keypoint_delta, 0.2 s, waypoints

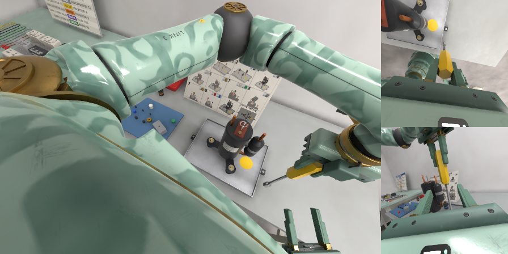R 289 448 7, -3 -25 97, 100 -1 3, 60. L 285 365 102, 0 100 1, 87 0 -50, 28. Base. Head 44 59. Camera 664, 0 86 51, 100 0 0

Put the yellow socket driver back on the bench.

R499489538 L500500501476499513525499485 B500500500 E499500
